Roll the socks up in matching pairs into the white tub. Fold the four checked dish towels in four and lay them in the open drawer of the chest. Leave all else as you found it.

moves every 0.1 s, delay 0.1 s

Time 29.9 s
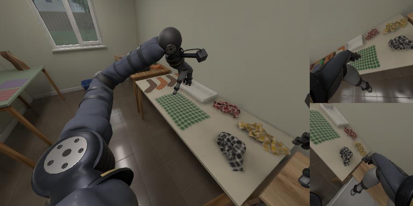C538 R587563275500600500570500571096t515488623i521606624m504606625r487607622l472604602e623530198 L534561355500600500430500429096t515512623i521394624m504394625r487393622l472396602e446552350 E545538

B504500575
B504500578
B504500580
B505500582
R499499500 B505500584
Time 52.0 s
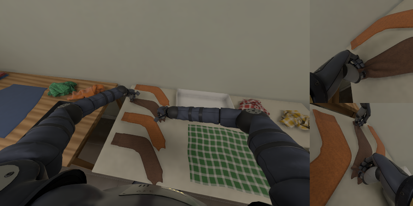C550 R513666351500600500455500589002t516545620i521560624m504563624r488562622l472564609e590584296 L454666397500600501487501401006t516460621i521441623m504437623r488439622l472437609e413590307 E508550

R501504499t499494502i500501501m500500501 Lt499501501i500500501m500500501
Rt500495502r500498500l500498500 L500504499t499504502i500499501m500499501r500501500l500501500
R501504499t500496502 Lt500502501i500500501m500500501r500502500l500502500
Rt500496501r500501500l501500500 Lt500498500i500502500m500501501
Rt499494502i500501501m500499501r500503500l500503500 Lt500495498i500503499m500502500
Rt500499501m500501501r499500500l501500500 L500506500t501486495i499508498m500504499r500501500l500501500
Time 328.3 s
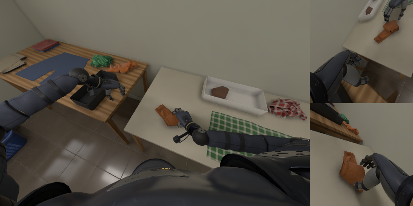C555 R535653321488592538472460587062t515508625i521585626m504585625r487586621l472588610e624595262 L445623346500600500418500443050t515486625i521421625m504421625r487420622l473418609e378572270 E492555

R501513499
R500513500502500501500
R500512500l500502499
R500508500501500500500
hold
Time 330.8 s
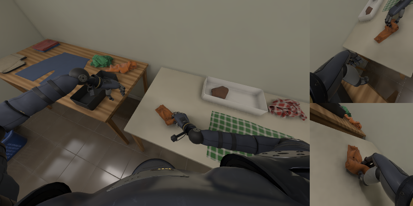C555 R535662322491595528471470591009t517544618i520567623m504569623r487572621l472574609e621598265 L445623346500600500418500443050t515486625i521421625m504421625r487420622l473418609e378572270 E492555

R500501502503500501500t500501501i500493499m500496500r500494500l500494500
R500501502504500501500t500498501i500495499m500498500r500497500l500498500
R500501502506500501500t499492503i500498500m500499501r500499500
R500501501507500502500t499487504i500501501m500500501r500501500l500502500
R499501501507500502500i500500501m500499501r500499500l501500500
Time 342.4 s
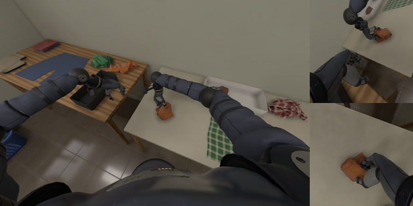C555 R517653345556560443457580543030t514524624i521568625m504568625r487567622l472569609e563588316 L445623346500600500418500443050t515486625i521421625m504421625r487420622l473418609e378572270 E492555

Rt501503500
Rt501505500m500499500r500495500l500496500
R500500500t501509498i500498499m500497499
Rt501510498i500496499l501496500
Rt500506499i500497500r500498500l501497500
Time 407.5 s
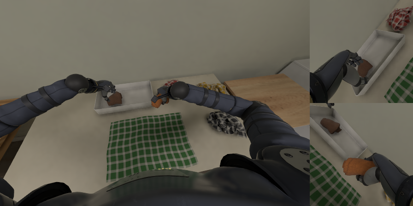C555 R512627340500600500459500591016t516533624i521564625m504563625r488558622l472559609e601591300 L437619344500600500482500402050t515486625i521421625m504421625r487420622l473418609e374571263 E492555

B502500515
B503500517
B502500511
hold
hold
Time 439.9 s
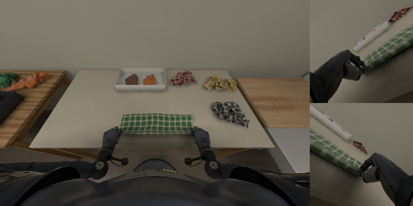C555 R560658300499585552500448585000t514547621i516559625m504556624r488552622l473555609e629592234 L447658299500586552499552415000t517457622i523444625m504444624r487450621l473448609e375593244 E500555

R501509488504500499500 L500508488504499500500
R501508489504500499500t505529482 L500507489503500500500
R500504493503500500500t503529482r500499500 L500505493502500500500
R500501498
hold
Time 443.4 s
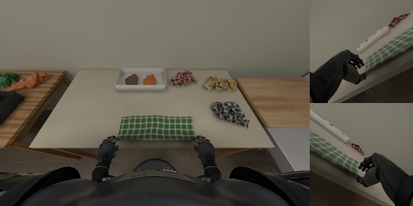C555 R560652285500582558500442582022t515529624i521565625m504565625r488566622l472568609e632588228 L447652284500582557500557418022t515472624i521434625m504435625r487435621l472432609e374591237 E500555

R500479499496494499500t500498500i500502500m500502500r500502500l500502500 L499477499497505501500
R501483502494490498500 L498480502494509502500
R501486503492487496500t500497500i500502500m500503500r500502500l500502500 L497482503492511503500
R500487504491485496500l500502500 L497487502493509503500
R500491504493488497500
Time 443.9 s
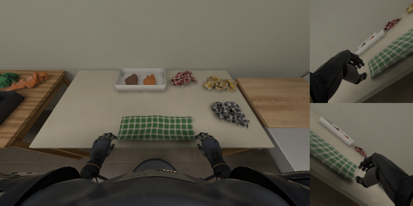C555 R560642285495587550486450586026t515526624i521567625m504567625r488568622l472570609e637575232 L447641284503587550488550414022t515472624i521434625m504435625r487435621l472432609e368579238 E500555

R500496502496494499500 L499499500
R500499500
hold
hold
R503500504499500500500t500496500i500505500m500504500r500505500l500505500 L500500501500501500500t500501500i500499500m500499500r500499500l500499500
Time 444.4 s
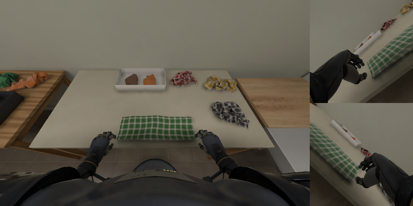C555 R560640285492590543475457587029t515525624i521568625m504569625r488569622l472571609e639567235 L446640284504588547485547413022t515472624i521434625m504435625r487435621l472432609e367575238 E500555

R504500508498499500500t500494500i500506500m500506500r500506500l500506500 L500500502499502500500
R503500506
L500500501
hold
hold
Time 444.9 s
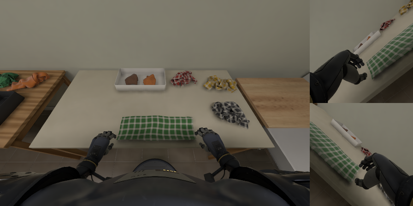C555 R561640287492591541475458587040t514519624i521574625m504574625r488574622l472577609e640565235 L446640284505589546483546413024t515472624i521434625m504434625r487434621l472432609e366574238 E500555

R500500500
hold
L500501501t500509500i500491500m500491500r500491500l500491500
L500502501t500513500i500487500m500487500r500488500l500488500
L500502501r500488500l500489500
L500503501l500494500
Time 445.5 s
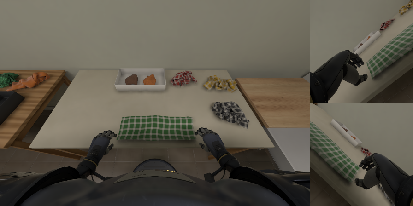C555 R561640288492591541474458587040t514519624i521574625m504575625r488575622l472577609e640565235 L446640285505589546483546413038t515479624i521426625m504426626r487426622l472424609e367574238 E500555

L500503502
L500502502
L500501501
L500501500
L501501501
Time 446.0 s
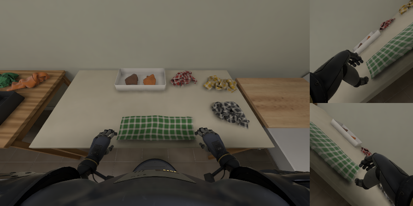C555 R561640288492591541475458587040t514519624i521574625m504575625r488575622l472577609e640565235 L446642285505589546483546413050t515485624i521421625m504421626r487420621l472418609e367575238 E500555

L501502501
L500503501t500497500i500501500m500501500r500502500l500502500
L500503501t501491500i500504500m500503500
L500502501t500498500i500501500m500501500r500504500l500504500
Lt501488498i500507499m500504499
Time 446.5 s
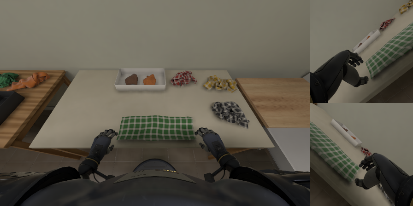C555 R561640288492591541475458587040t514519624i521574625m504575625r488575622l472577609e640565235 L446643286505589546483546413046t515483624i521422625m504422626r487421621l472420609e367576238 E500555

Lt499502500i500502500m500502500
L500501501t500493499i500504500m500503499
Lt499503501i500501501m500502500r500502500l500502500
L500501501t500496500i500502500
L500501500t500501501i500502500m500502501r500503500l500502500
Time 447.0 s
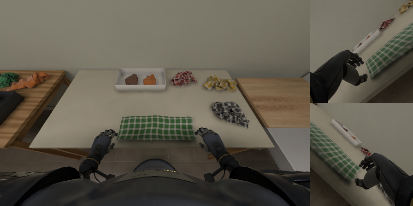C555 R561640288492591541475458587040t514519624i521574625m504575625r488575622l472577609e640565235 L446643286505588546483546413035t515476624i521427625m504426625r487424621l472423609e367576239 E500555

Lt500494499i500504499m500501500r500503500l500503500
Lt501485496i499509498m500504499r500504500l500504500
L500501500t500499500i500501500m500501500
Lt501491498i500504499m500504499r500502500
L500501501t499509502i500497501m500502500
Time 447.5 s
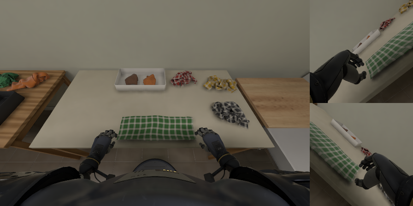C555 R561640288492591541475458587040t514519624i521574625m504575625r488575622l472577609e640565235 L446644287505589546483546413020t516467622i521434624m504429625r487429621l472428609e367576239 E500555

Lt500501500i500500501m500501500r500503500l500503500
Lt500493499i500504500m500502500
L500501500t500501500i500499500m500499500
Lt501491498i500505499m500503500
L500501501t499505502i500500501m500502501r500502500l501502500
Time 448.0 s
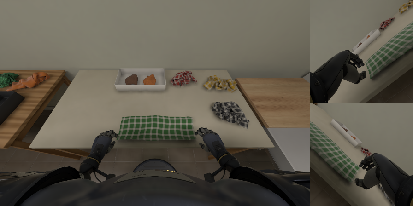C555 R561640288492591541475458587040t514519624i521574625m504575625r488575622l472577609e640565235 L446644287505589546483546413018t516466622i521435625m504431625r487433621l472431609e367577239 E500555

Lm500504501
Lt500500501i500501500m500501500
L500501500t500503501i500501500m500502500
L500502500t500499500i500502500r500502500l500502500
Lt500494498i500504499m500503499
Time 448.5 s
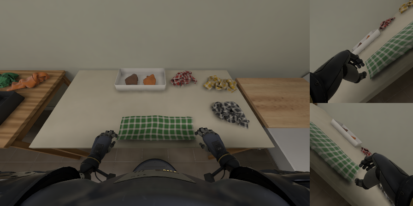C555 R561640288492591541475458587040t514519624i521574625m504575625r488575622l472577609e640565235 L446645287505589546483546413018t515468624i521436625m504434625r487435621l473433609e367577239 E500555

Lt500499500i500501500m500501500r500504500l500504500
Lt501489497i500505498m500503499
Lt500502501i500501500m500502500
L500500501t501494498i500503499
L500501501t501485494i500508497m500504498
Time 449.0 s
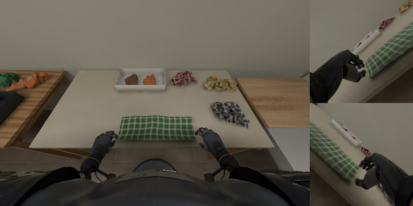C555 R561640288492591541475458587040t514519624i521574625m504575625r488575622l472577609e640565235 L446645287505589546483546413008t516462623i521441624m504438625r487439621l473437609e368577239 E500555

Lt500501500i500499500m500500501
L500501500t500495499i500501500m500502500r500502500l500502500
Lt499510503i500495502m500498501
Lt501493498i500503500m500503499
L501500500t499507503i500498502m500502501
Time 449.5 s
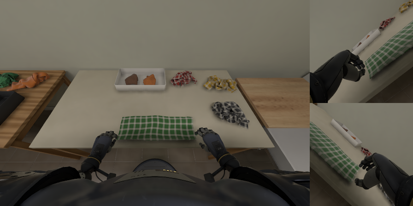C555 R561640288492591541475458587040t514519624i521574625m504575625r488575622l472577609e640565235 L446645287505589546483546413002t516458621i521442624m504440625r487440621l473438609e368578239 E500555

L501501501t500498500i500501500m500501500
L500502502t501488495i499507497m500504498
L500503502t500502501i500501500m500501500r500502500l500502500
Lt500497499i500503499m500502499
L500501500t500506502i500499501m500499501
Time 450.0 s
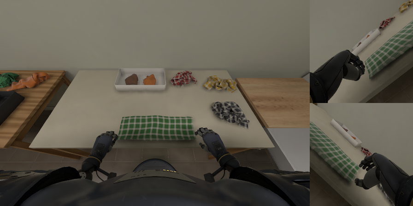C555 R561640288492591541475458587040t514519624i521574625m504575625r488575622l472577609e640565235 L447646288505589546483546413000t516454621i520444624m504443624r487441621l473439609e368578239 E500555

L500501500r500501500
Lt501493498i500504499m500502500
L500501501t502481492i500510496m500505498
Lt502479491i500511496m500506498
L500501501t500507502i500498501m500498501
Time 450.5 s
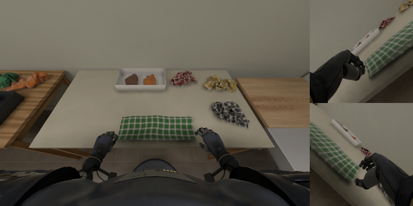C555 R561640288492591541475458587040t514519624i521574625m504575625r488575622l472577609e640565235 L447647288505589546483546413000t516454621i521445624m504445624r487443621l473441609e368579239 E500555

Lt500507503i500500501m500498502r500505500l500505500
Li500502501m500502502
L500501500t500501502i500504500r500505500l500505500
L500502501i500505500m500505500
Lt500500501i500502500m500501500
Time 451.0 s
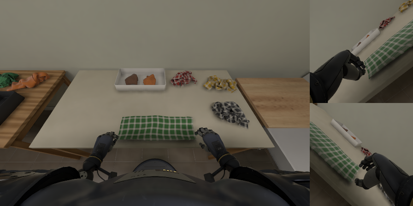C555 R561640288492591541475458587040t514519624i521574625m504575625r488575622l472577609e640565235 L447647289505589546483546413000t515459624i521445626m504447626r487448622l472446609e368579239 E500555

Lt501487495i499509497m500505498
L500500500t504472486i498517492m501509495
Lt506463478i498522489m501512494
Lt505472485i498518492m501508496
Lt503482491i498513495m501505498
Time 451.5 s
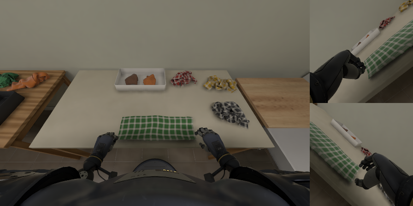C555 R561640288492591541475458587040t514519624i521574625m504575625r488575622l472577609e640565235 L447648289505589546483546413000t514453622i522448625m504451624r487449622l472447609e368579240 E500555

Lt502492496i500509497m501502499
R500499505 L500499504t501494496i500508497m500501499
R500498515499500500500 L500498512498501500500t500501499i500503499m500498500r500498500l500498500
R501499522498501500500 L500497518497502499500t500510501i501493501m500492501r500494500l500494500
R501500524498501501500 L501496520496502499500t500512501i501490501m500490501r500493500
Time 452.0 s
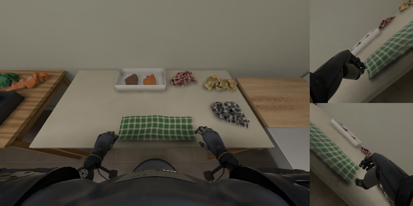C555 R561640291492591541475459587041t514519624i521574625m504575625r488575622l472577609e640565236 L447648291505589545483545413000t514454622i522448626m504451624r487449621l472446609e368579241 E500555

R501500524 L502496520496502500500t499513501i501489501m499490501r500493500l500494500
R502499523499500501500 L503496518497502500500t500508501i499496499m500495500l500495500
R503499521498500501500 L503497517497502499500t500505501i499498499m500496500r500495500l500495500
R504500519 L503497517496503500500
R504500517497499500500 L504498517495506501500t501503501i499497500m500496500r500496500l500496500
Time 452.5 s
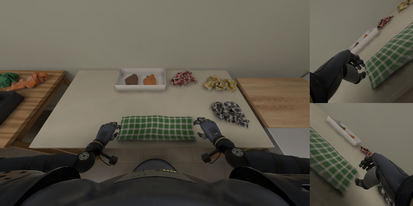C555 R562640303491592538476461589041t514519624i521574625m504575625r488575622l472577609e639567238 L448646301508592539480540411015t514468623i522438626m503439625r487440621l472437609e368576244 E500555

R505498516496497499500 L506498516494509502500
R507497515495495498500 L508498516494512503500t501503500i500497500m500496500r500497500l500496500
R509495515494495497500 L511498516494513503500i500499499m501498500
R510494515493495497500 L514498516494514503500t500503500i500497499m501497500r500496500l500496500
R511493515493495498500 L517498515494515504500
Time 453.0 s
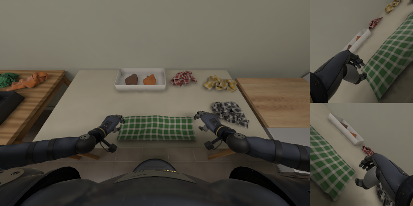C555 R566639312492596528469471590041t514519624i521574625m504575625r488575622l472577609e640562241 L453645310510596526460528413023t515472624i521435625m504434625r487434621l472432609e368574251 E500555

R513492513493495498500 L519498514493515504500t500504500i500495500m500496500r500496500l500496500
R513491511493495497500 L521498512492515504500t500503500r500497500
R513491510493495497500 L523498509493516504500t500504500i500496500m500496500r500496500l500496500e510496533
R512492508493494498500 L524499506494517503500m500497500
R511492506494494498500 L525499503495517503500t500504500i500497500m500496500r500496500l500497500
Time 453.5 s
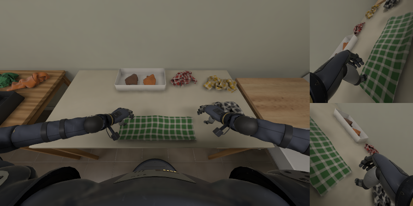C555 R572635318494599516460483590041t514519624i521574625m504575625r488575622l472577609e640558241 L463644316508599512437515424032t515476624i521429625m504430625r487429621l472427609e372574263 E500555

R509493505496495498500 L527500500497518503500l500498500
R509494504497495498500 L529500498498518503500t500503500i500497500m500497500r500497500l500497500
R509494503497495498500 L531501497499518503500
R508493503497495498500 L531501497499518502500t500503500i500497500m500498500r500498500l500497500
R508494503497495498500 L532501497498517502500
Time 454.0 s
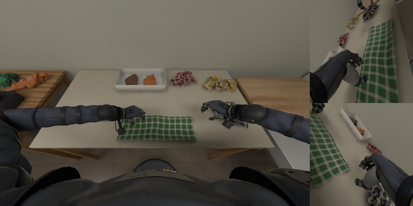C555 R577631320497600507450492586041t514519624i521574625m504575625r488575622l472577609e641555241 L478645316505600504415506448041t515481624i521425625m504425625r487425622l472423610e381573281 E500555

R508494502497496499500 L530502497499516502500t500503500i500498500m500497500r500497500l500497500e527493532
R507494502497496499500 L529503497499516502500m500498500r500498500
R507494502497496498500 L526502497499515502500t501503501i500498501m500497500r500497500l500498500
R507494501497496498500 L524502497499514502500
R506494500498496499500 L521505497499512501500t500501500i500498500l500499500
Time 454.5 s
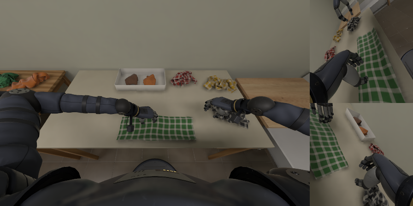C555 R581628321500600502443498582041t514519624i521574625m504575625r488575622l472577609e641554241 L493646314501600501403502477047t515484624i521422625m504422625r487422621l472419610e395570297 E500555

R506493500499496499500 L519508496499511501500
R507493500499496500500 L516512496500509500500
R507493500500496500500 L514518497500507500500
R505494500500497500500 L509521497500505500500
R504495500500498500500 L504521499
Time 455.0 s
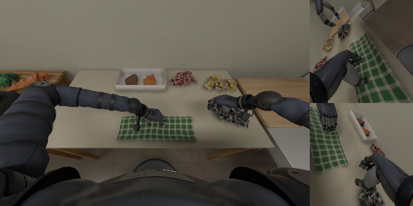C555 R585625321501600500437501578041t514519624i521574625m504575625r488575622l472577609e641551240 L503652313500600500400500496050t515485624i521420625m504421625r487420621l472419610e407570305 E500555

R504496500 L500520500
R503497500500499500500 L499520499
R501498500 L500515500
R501499500500499500500 L500507500
hold
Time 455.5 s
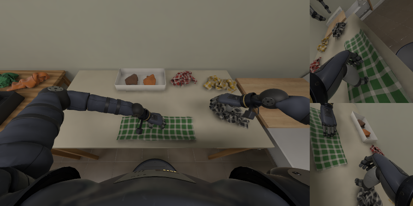C555 R587623321501600500435501576041t514519624i521574625m504575625r488575622l472577609e641550239 L504662312500600500400500498050t515485624i521420625m504421625r487420621l472419610e411577305 E500555

hold
L500500500
L500501500
L500503500
L500504500
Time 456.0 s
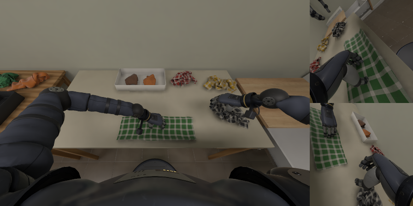C555 R587622321501600500434501576041t514519624i521574625m504575625r488575622l472577609e641550239 L504663312500600500400500498050t515485624i521420625m504421625r487420621l472419610e411577305 E500555

L500504500
L499504500
L499505500i499500500
L499504500t501496500i499502500m500501500r500506500l500506500
Lt501488499i499506500m500503500
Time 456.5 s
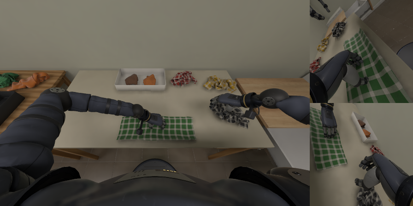C555 R587622322501600500434501576041t514519624i521574625m504575625r488575622l472577609e641550239 L505664313501600500400501498050t515486624i521421625m504421625r487420621l472419610e411578305 E500555

Lt502480497i500509499m500505499
Lt502480496i500510499m500505499r500503500
Lt501483496i500511498m500507499r500504500l500504500
Lt500495499i500507499m500505500r500505500l500505500
Lt499501501i500503500r500506500l500506500
